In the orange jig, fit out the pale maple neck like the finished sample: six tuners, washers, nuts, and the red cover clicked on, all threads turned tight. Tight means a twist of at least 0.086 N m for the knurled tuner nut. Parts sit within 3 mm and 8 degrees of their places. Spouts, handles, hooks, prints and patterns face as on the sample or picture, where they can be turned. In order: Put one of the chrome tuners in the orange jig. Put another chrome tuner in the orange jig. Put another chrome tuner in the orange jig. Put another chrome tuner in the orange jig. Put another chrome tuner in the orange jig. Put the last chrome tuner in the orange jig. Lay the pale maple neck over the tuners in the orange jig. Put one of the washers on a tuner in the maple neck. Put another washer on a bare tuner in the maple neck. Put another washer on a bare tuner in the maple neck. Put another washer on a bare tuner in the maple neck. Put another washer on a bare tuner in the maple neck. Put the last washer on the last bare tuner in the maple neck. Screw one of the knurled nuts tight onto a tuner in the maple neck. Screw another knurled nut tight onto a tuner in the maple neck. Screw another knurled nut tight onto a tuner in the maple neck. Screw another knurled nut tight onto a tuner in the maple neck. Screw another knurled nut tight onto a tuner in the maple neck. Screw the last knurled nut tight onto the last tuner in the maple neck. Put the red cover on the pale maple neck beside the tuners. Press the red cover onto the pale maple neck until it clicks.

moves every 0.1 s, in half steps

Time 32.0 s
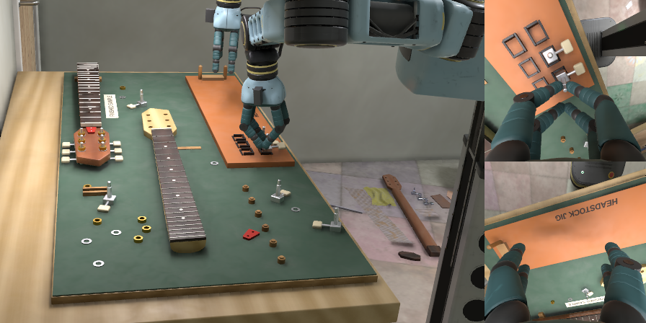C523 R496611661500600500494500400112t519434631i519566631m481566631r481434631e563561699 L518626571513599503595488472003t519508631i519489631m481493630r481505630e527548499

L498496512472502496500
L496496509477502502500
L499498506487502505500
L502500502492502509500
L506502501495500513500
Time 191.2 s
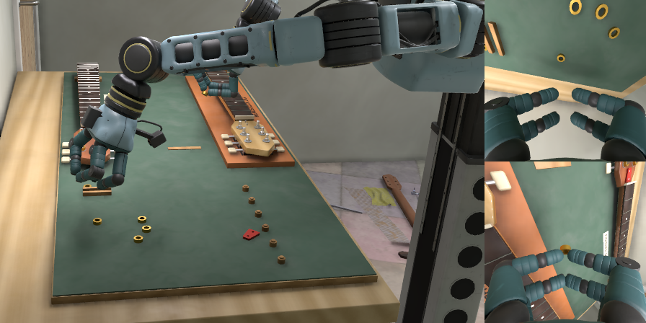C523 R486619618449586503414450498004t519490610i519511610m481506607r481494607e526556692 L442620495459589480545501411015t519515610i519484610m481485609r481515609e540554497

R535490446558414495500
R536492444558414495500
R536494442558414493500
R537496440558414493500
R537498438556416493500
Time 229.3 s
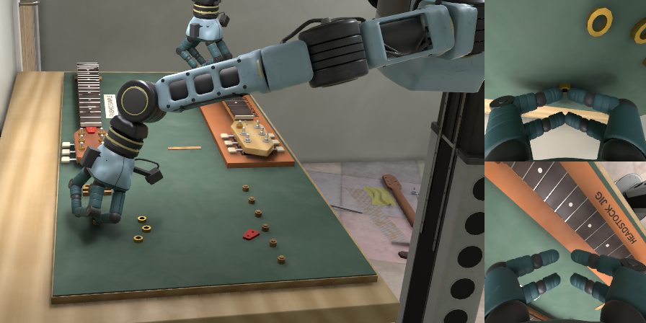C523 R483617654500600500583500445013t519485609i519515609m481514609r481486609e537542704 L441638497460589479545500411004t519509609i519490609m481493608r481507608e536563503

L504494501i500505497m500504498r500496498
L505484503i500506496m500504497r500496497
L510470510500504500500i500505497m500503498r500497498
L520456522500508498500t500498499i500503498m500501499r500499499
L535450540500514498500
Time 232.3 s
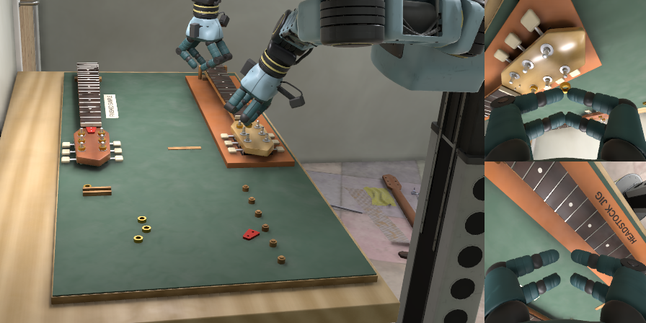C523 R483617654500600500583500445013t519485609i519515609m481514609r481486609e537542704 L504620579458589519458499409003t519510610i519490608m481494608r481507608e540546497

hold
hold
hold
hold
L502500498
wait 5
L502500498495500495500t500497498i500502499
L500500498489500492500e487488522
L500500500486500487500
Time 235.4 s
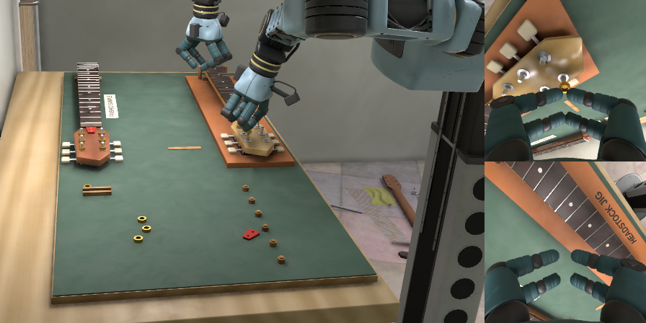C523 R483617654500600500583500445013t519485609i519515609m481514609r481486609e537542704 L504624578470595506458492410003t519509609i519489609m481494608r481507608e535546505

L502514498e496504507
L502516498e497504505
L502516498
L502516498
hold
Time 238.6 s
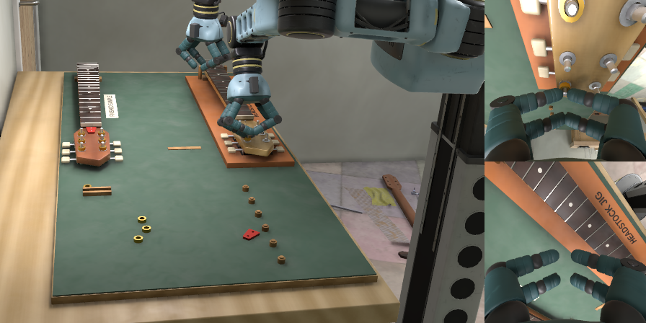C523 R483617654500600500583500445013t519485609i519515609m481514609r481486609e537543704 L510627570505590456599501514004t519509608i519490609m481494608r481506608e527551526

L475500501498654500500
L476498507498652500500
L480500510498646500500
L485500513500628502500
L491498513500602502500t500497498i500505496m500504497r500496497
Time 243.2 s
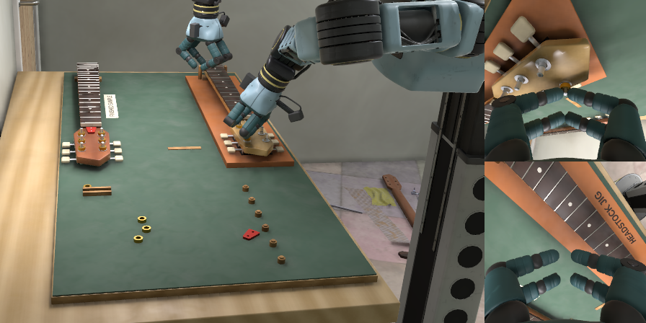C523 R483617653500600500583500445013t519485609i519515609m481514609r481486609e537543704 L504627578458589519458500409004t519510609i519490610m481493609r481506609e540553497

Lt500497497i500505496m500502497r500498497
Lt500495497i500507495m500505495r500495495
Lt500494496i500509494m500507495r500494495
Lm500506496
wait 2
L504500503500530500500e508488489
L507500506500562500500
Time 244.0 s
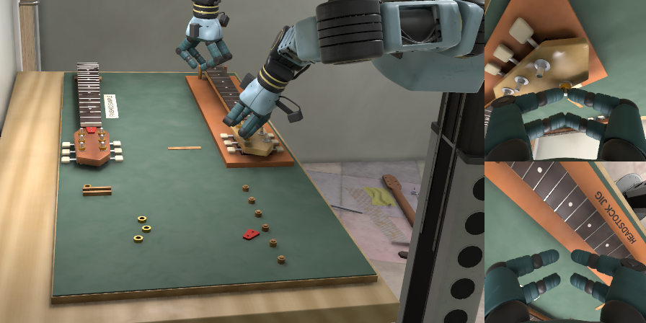C523 R483617654500600500583500445013t519485609i519515609m481514609r481486609e537543704 L504627579460589522451500413004t519510609i519490609m481494607r481506607e540553496

L513502509498600500500e521472476
L516502511500624500500e518472481
L521502508500638502500
L521500506502642502500
L522500500502646502500
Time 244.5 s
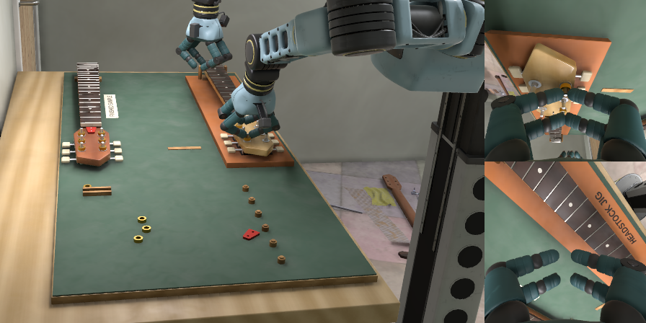C523 R483617654500600500583500445013t519485609i519515609m481514609r481486609e537543704 L508627581492590543401499484004t519510609i519490609m481494607r481506607e543548493

L525500497502650500500
L524500493502654498500
L522500490502654498500
L521500486502654498500
L518500481502654498500
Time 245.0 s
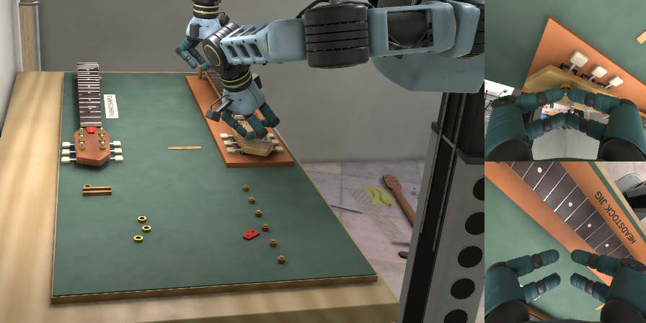C523 R483617653500600500583500445013t519485609i519515609m481514609r481486609e537543704 L513627579535590527440499580004t519510609i519490609m481494607r481506607e536556502

L513500478500654498500e455504591
L509500477500654498500
L503500476498654500500
L498500477498654500500
L492500478498654502500
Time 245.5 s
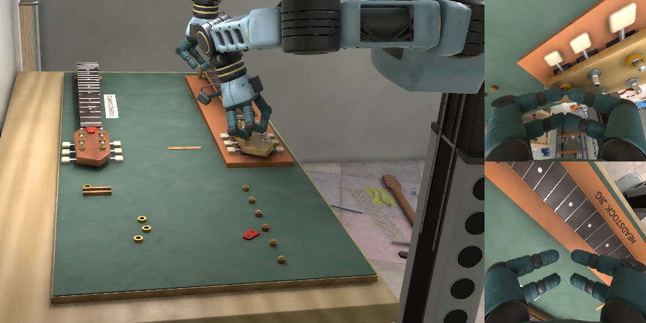C523 R483617654500600500583500445013t519485609i519515609m481514609r481486609e537543704 L514627574540590481545499589004t519510609i519490609m481494607r481506607e529556519

L487500481498654502500
L485500485498654502500e491476543
L482500488498654502500e497466524
L481500494498654500500
L480500498498652500500
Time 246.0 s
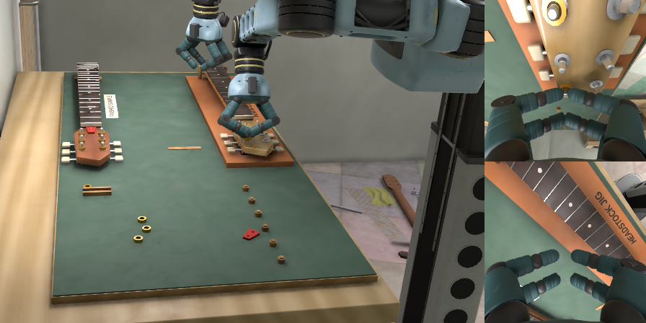C523 R483617654500600500583500445013t519485609i519515609m481514609r481486609e537543704 L509627571500590456600500500004t519510609i519490609m481494607r481506607e527550526

L481500504498652502500
L482500509498650502500
L485500511498638502500
L490500510498616502500i500507495m500504497r500496497
L496500507500578500500t500498499i500503498m500502499r500498499
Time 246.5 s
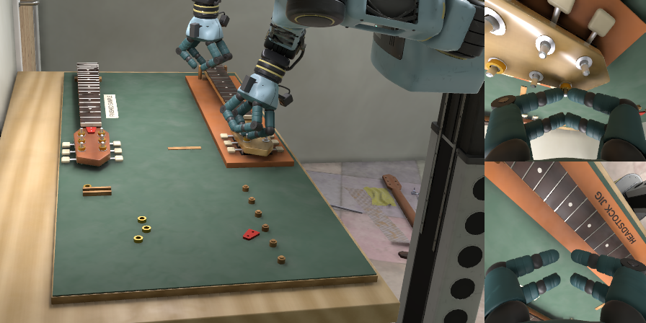C523 R483617654500600500583500445013t519485609i519515609m481514609r481486609e537543704 L504627573462589475555500417004t519510609i519490609m481494607r481506607e530544520

L499500504500542500500t500501500i500499500m500499500r500501500
Lt500503500i500497500m500497500r500503500
Lt500505500i500495500m500496500r500504500
Lt500503500
Lm500495500r500505500
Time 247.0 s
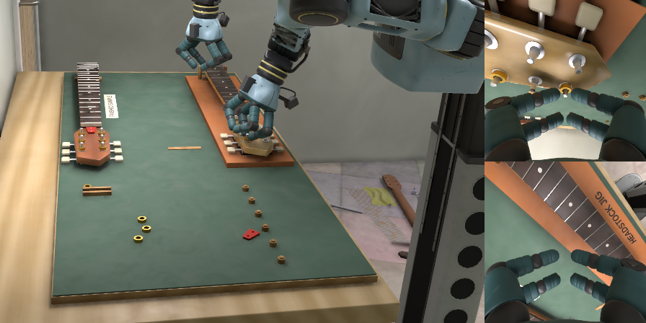C523 R483617654500600500583500445013t519485609i519515609m481514609r481486609e537543704 L504627574459589480545500411012t519514609i519486609m481490608r481510607e531542517

Li500499500m500496501r500504501
Lr500504501
Lm500498501
hold
Lr500501501
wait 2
L505498495500470500500
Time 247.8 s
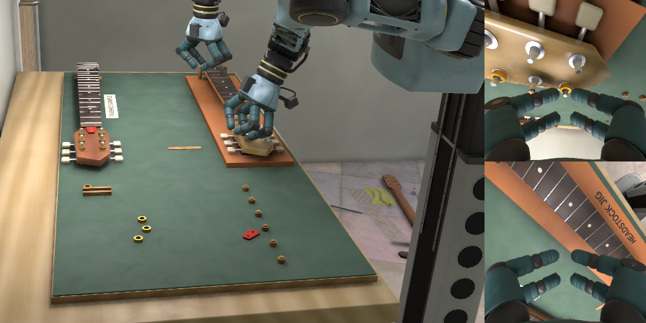C523 R483617654500600500583500445013t519485609i519515609m481514609r481486609e537543704 L504627574459589480545500411013t519514609i519485609m481486609r481515609e531543517

L508498489500438500500
L513496488500398500500
L517496487500372500500
L520496490500356500500
L524496493500350500500
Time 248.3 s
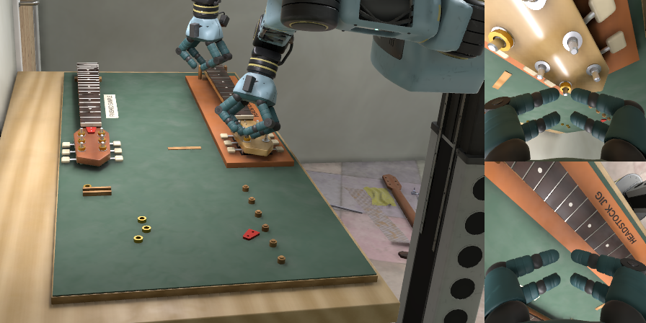C523 R483617654500600500583500445013t519485609i519515609m481514609r481486609e537543704 L507627571482589459592500461013t519514609i519485609m481486609r481515609e528547524

L525498497500350500500e494530517
Re495496495 L526498501500350500500
L525498505500350500500
L522498511500348500500
L518500514500348500500
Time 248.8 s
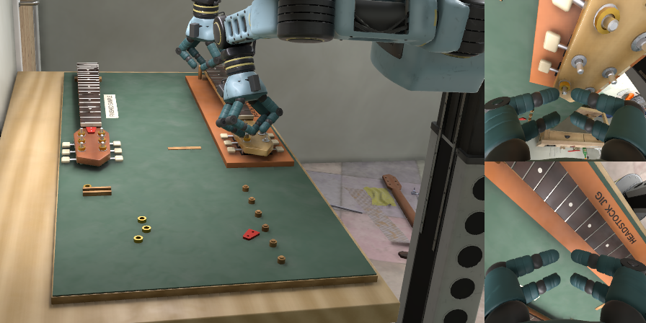C523 R483617654500600500583500445013t519485609i519515609m481514609r481486609e537542704 L513627572528590466577500564013t519514609i519485609m481486609r481515609e527553525

L515500517500348498500
L509500518502348498500
L504500519502348500500
L498498520500348500500
L496498520500348498500e540496414
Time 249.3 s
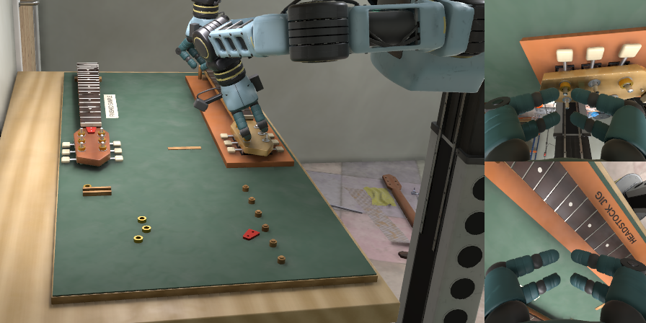C523 R483617654500600500583500445013t519485609i519515609m481514609r481486609e537542704 L514627577543590510478500597013t519514609i519485609m481486609r481515609e532557510

L490498518502348498500
L487498516502348500500
L483498511502348500500
L482498507502350498500
L481498502502352498500
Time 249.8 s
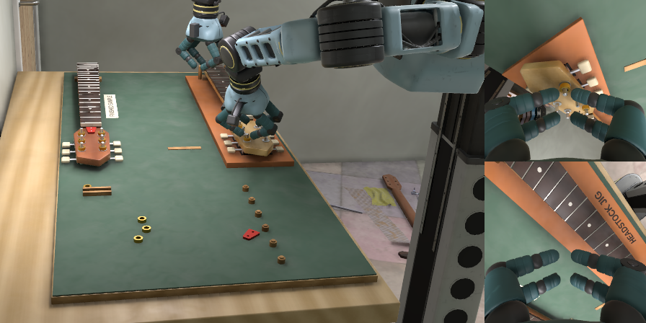C523 R483617653500600500583500445013t519485609i519515609m481514609r481486609e537543704 L510627581510590543403499524013t519514609i519485609m481486609r481515609e541553495

L482498500502354498500
L483500494502352498500e505492495
L483500493504352501500e493516505
L484500489504364503500e482532519
L486500489504386503500t500495500i500505500m500504501r500495500e476528526
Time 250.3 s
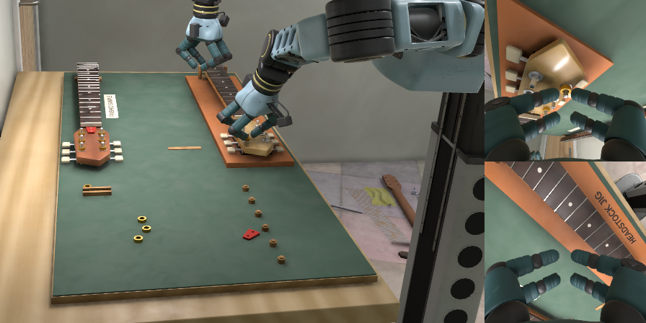C523 R483617653500600500583500445013t519485609i519515609m481514609r481486609e537542704 L505627580468590531430500428013t519514609i519485609m481486609r481515609e542551494

L491500492502424502500e479516524
L497498495502460502500t500495500i500505500m500505500r500495500e489510514
Lt500497500i500505500m500505500r500495500
Lt500500499i500500499m500505500r500495500
Lt500500499m500505500r500495500
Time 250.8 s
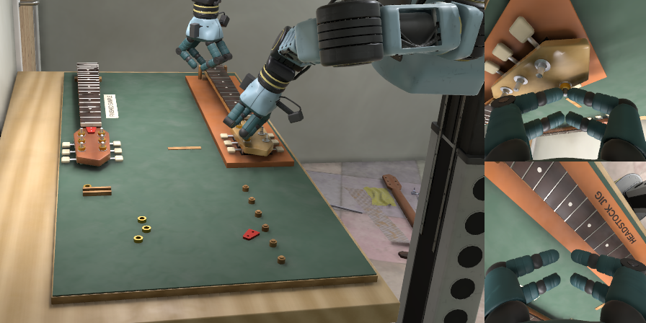C523 R483617653500600500583500445013t519485609i519515609m481514609r481486609e537543704 L504627578458589520458500409004t519510610i519490610m481492609r481507609e540554496

Lt500497498i500504497m500502498r500498498
Lt500495498i500507496m500504496r500497496
Lt500496498i500506497m500502496
Lt500497498i500505497m500501498r500499498
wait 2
L504502503500530500500
L507502507498562500500
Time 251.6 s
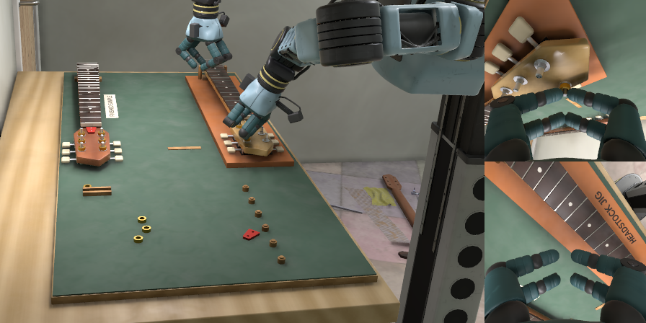C523 R483617654500600500583500445013t519485609i519515609m481514609r481486609e537543704 L504627579459589521455500411004t519510609i519489609m481493608r481507608e540553496

L514502511498602500500m500502499r500498499e521480476
L518502512500628500500t500496497i500506496m500503498r500497498
L521502508502642500500t500495497i500507496
L521500506502646500500i500508495m500504497r500496497
L524500501504648503500t500494496m500505496r500495496
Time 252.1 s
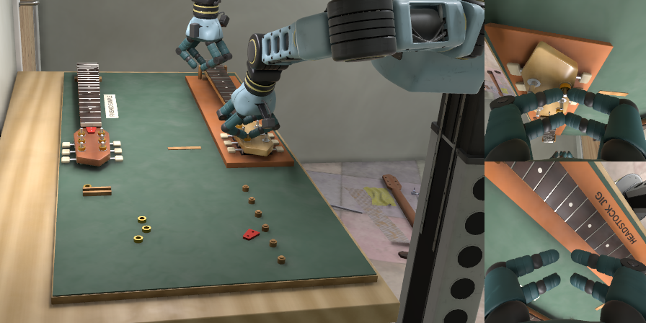C523 R483617654500600500583500445013t519485609i519515609m481514609r481486609e537543704 L508628581489590543403500476004t519510609i519490609m481494608r481506607e543551493

L525500497504650501500i500509494
L524500493504652501500
L523500488502654498500
L520500484502654498500
L516500481500654498500
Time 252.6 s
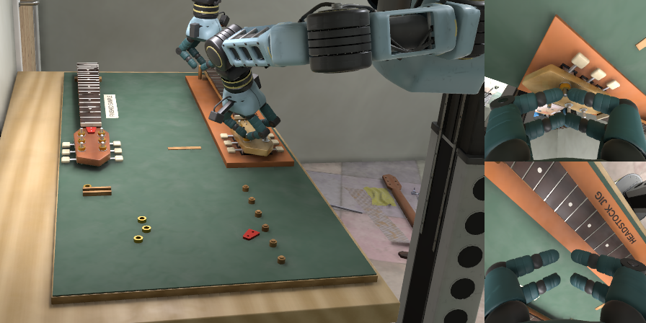C523 R483617654500600500583500445013t519485609i519515609m481514609r481486609e537543704 L513628580533590530434500575004t519510609i519490609m481494607r481506607e536558502

L513500478500654500500
L507500475500654500500e461496590
L501500476500654500500e466488585
L497500477498654500500
L492500478498654500500
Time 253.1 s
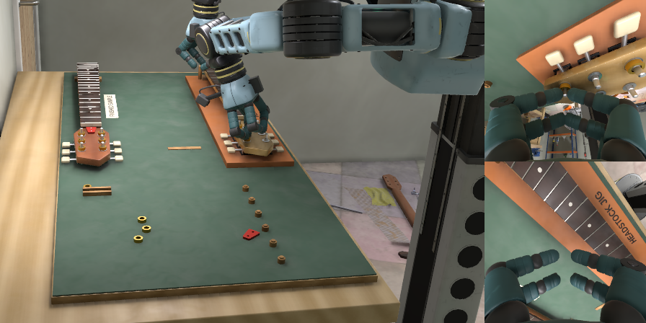C523 R483617654500600500583500445013t519485609i519515609m481514609r481486609e537543704 L514628574541590484537499593004t519510609i519490609m481494607r481506607e529557519

L487500481498654500500
L483500484498654500500
L480500488498654502500
L479500494498654502500
L478500500498654502500e504464493
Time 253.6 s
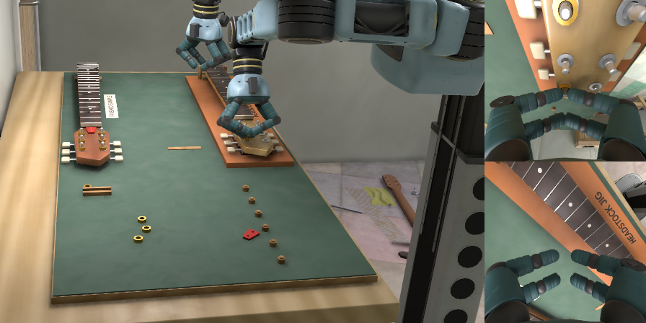C523 R483617654500600500583500445013t519485609i519515609m481514609r481486609e537543704 L509628571503590456600501509004t519510609i519490609m481494607r481506607e527552525

L479500504498652500500e508460479
L480500508498650500500e513458466
L485500511498634500500
L489500512500612500500t500495497i500507495m500504497r500496497
L496500507500572500500t500498499i500503498m500501499r500499499
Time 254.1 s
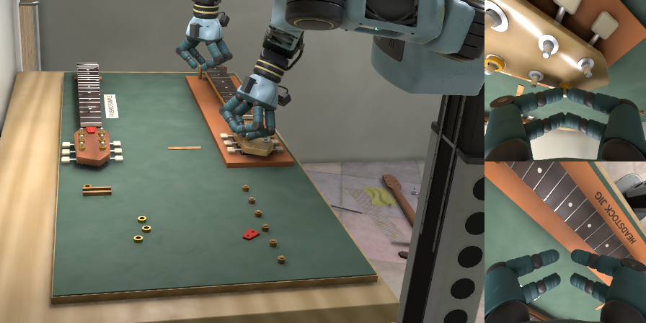C523 R483617654500600500583500445013t519485609i519515609m481514609r481486609e537543704 L504628573463589473559500420004t519510609i519490609m481494607r481506607e530545519

L499500504500538500500t500501500i500499500m500499500r500501500
Lt500503500i500497500m500497500r500503500
Lt500505500i500495500m500496500r500504500
Li500497500
Lt500502500m500495501r500505501
